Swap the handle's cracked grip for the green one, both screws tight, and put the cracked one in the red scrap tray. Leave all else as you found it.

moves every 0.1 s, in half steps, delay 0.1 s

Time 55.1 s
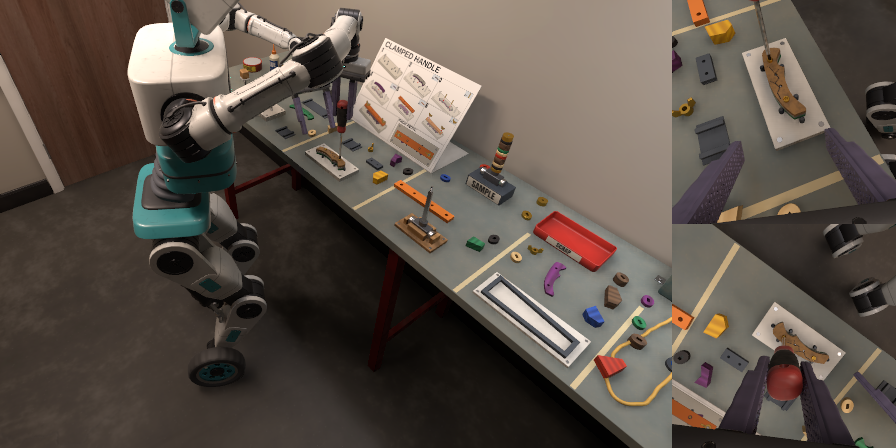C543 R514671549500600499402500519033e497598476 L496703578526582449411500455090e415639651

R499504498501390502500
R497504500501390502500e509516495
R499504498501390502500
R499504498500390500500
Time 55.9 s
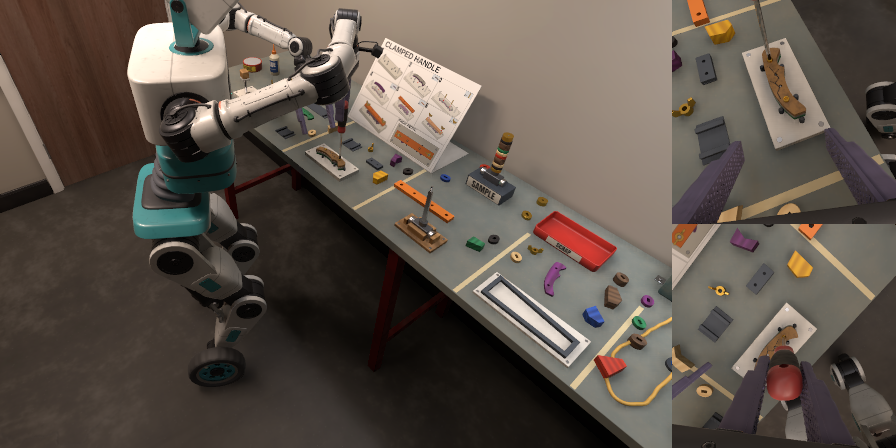C543 R513670548500600500489500401033e501607474 L496703578526582449411500455090e415639651

R500504497500400500500e505510496
R502504499500416500500
R500502500
R500500500500498500500
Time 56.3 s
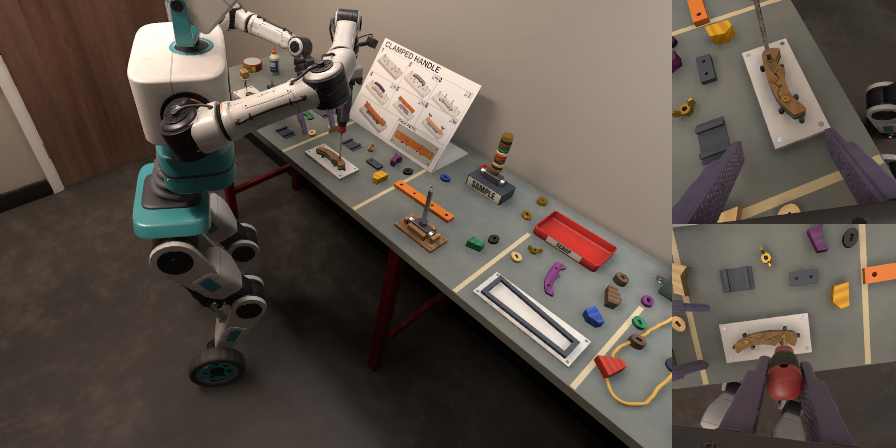C543 R513670547500600500544500410033e502608473 L496703578526582449411500455090e415639651

R500494500500510500500
R500490500501510502500
R498490501500532500500
R498496501500560500500
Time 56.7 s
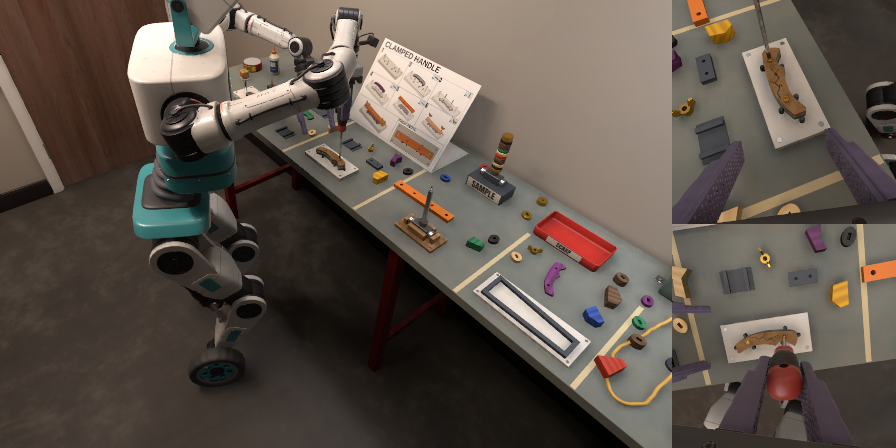C543 R513669547500600500536500407033e502608473 L497703578526582449411500455090e415639651

R500500503500584500500
R500500503500600500500
R500498503500608500500e490478503
R500498503500608500500
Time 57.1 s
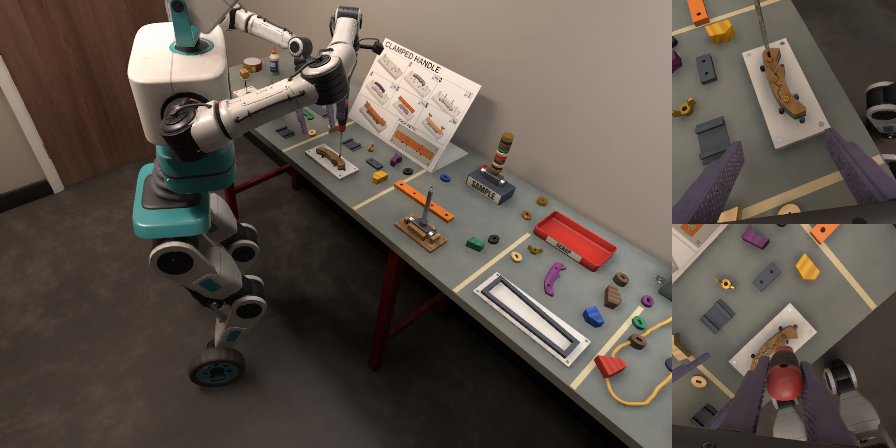C543 R513669548500600500470500405033e501605474 L497703578526582449411500455090e415639651

R503498503500608500500
R503500503500608500500
R501500502502608499500
R501500502500608500500
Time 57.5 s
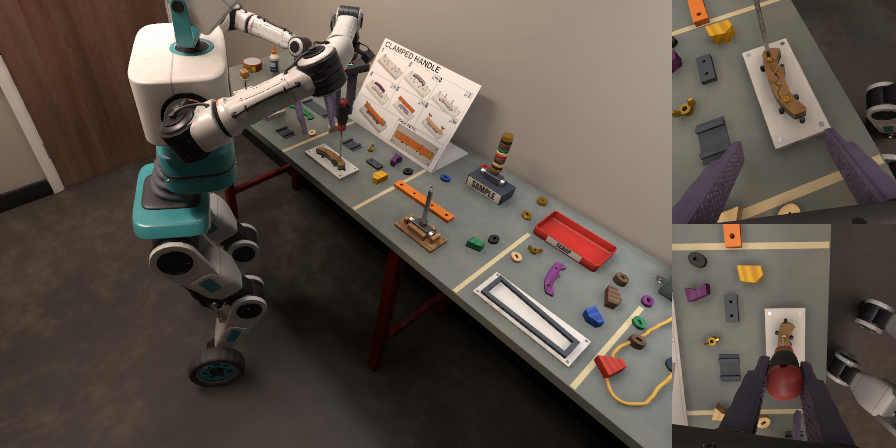C543 R514669549500600500409500458033e499601475 L497703578526582449411500455090e415640651

R503498500500608500500e488476505
R503500500500608500500
R502500499500608500500
R503500500500608500500
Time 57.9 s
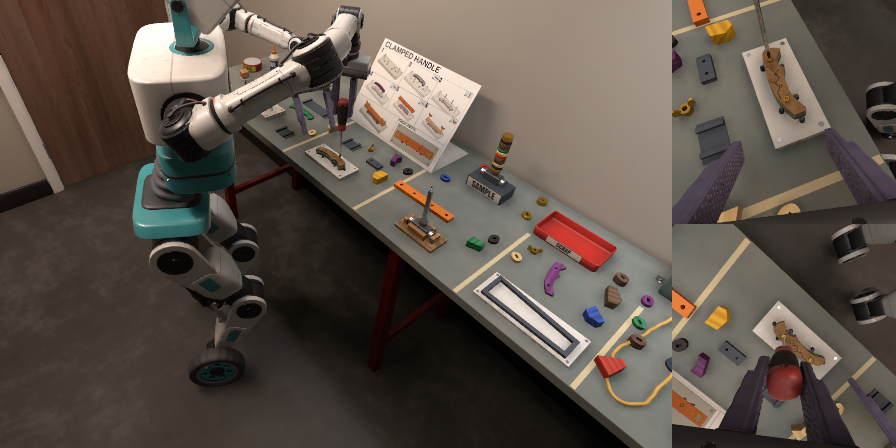C543 R514669549500600500408500538033e497597476 L497703578526582449411500455090e415639651

R504498499499610498500
R503500497499610498500
R500500497500608500500e482474507
R500500497500608500500
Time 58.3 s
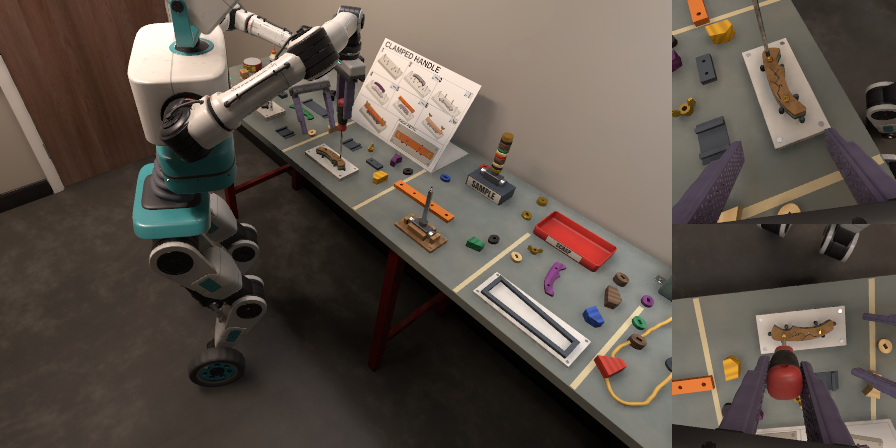C543 R515669548500600500476500597033e493591477 L497703578526582449411500455090e415639651

R500498497500608500500
R500498497500608500500
R500498497500608500500
R497500497500606500500
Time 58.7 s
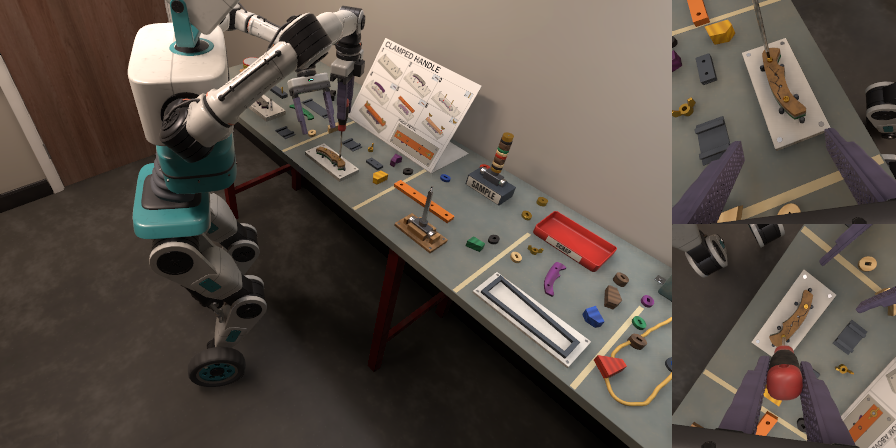C543 R515669548500600500556500583033e489586478 L497703578526582449411500455090e415639651

R499500498500594500500e478476514
R499498498500574500500
R499498498500542500500
R500500500500514500500
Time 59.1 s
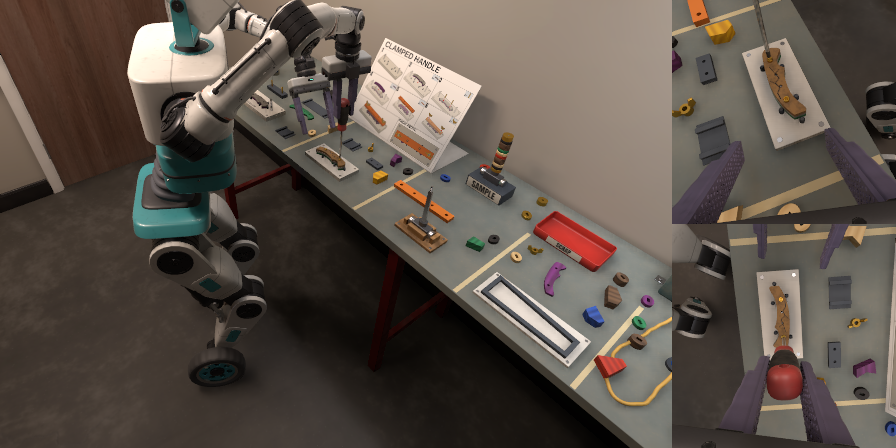C543 R514669547500600500591500542033e485582480 L497703578526582449411500455090e415639651

hold
hold
R500504500
R500508500
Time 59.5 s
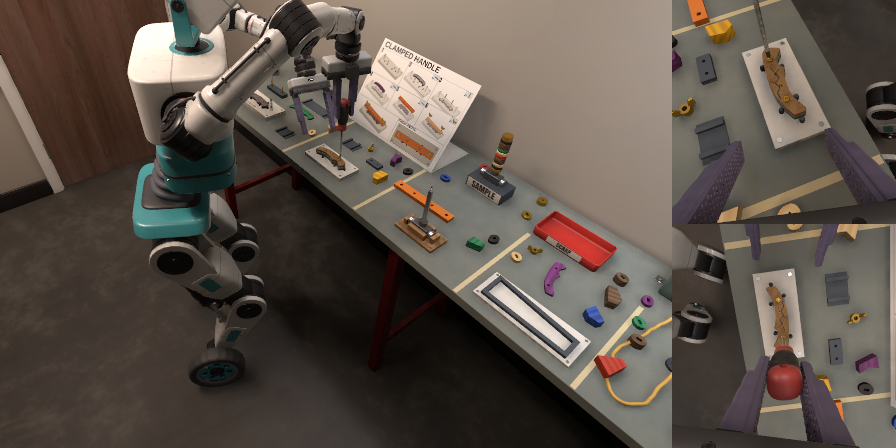C543 R514669547500600500591500541033e485583480 L497703578526582449411500455090e415639651

R500510500
R500508500500494500500
R500504500500464500500
R501504502500432500500
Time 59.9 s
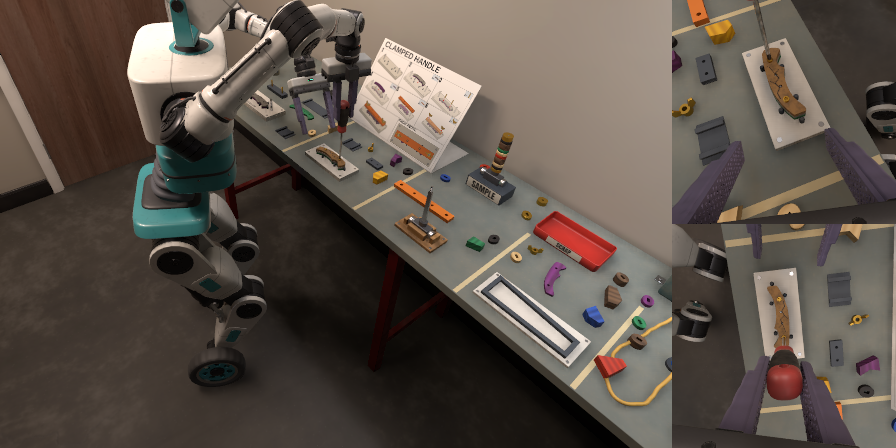C543 R514670547500600500586500551033e486584480 L496703578526582449411500455090e415639651

R501504502501408502500
R501504502501396502500
R501504502500390500500
R500504503500390500500
